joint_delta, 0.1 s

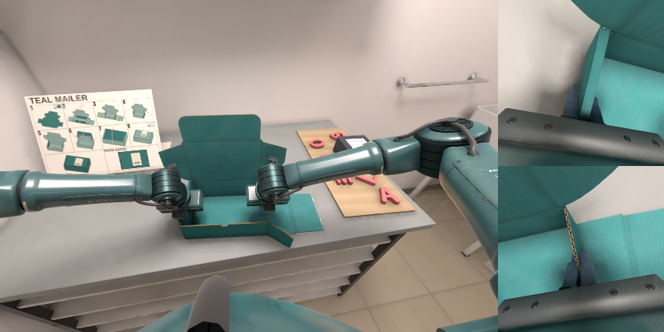R joints 85 32 -111 108 -128 69 -87, 478 -116 874, 42 -4 -91, -8 -100 0, 2. L joints 85 33 -111 103 -123 62 -101, 494 114 863, 38 -3 -93, -8 -100 0, 9. Torso joints 425. Base. Head -9 41. Camera 109 -13 1361, 75 -11 -66, -15 -99 0

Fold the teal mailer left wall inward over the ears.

R502500501502499499499498 L490499491506462498525499 T499 B500500500
